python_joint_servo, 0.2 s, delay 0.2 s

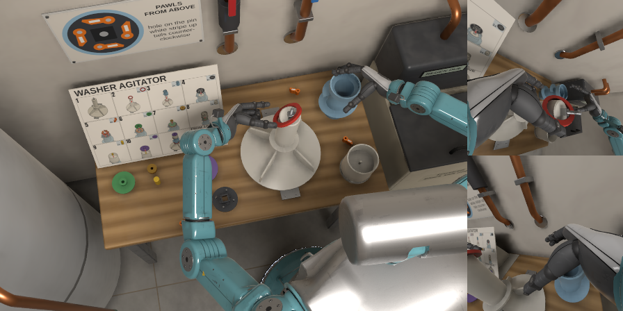R joints 1 62 -8 118 57 -28 70, 489 -272 254, 28 77 -57, 94 -34 0, 96, tips 15 -12 123, 21 106 124, 4 106 125. L joints 49 13 -35 78 86 -67 61, 518 -44 299, -46 -89 -8, -73 33 60, 68, tips 15 9 124, 15 -103 125, 6 -44 74. Torso joints 312. Base. Camera 109 316 1541, 27 -17 -95, -52 -86 0
right.servo_j([0.017, 1.080, -0.144, 2.061, 0.986, -0.495, 1.215])
right.gripper.move(0.096)
right.move_thumb(0.015, -0.012, 0.123)
right.move_index(0.021, 0.106, 0.124)
right.move_middle(0.004, 0.106, 0.125)
left.servo_j([0.857, 0.234, -0.604, 1.361, 1.499, -1.177, 1.067])
left.gripper.move(0.068)
left.move_thumb(0.015, 0.009, 0.124)
left.move_index(0.015, -0.103, 0.125)
left.move_middle(0.006, -0.044, 0.074)
torso.move(0.312)
base.move(0.000, 0.000, 0.000)

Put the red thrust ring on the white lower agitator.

left.servo_j([0.813, 0.199, -0.642, 1.426, 1.428, -1.112, 1.122])
left.move_thumb(0.015, 0.010, 0.124)
left.move_index(0.015, -0.103, 0.124)
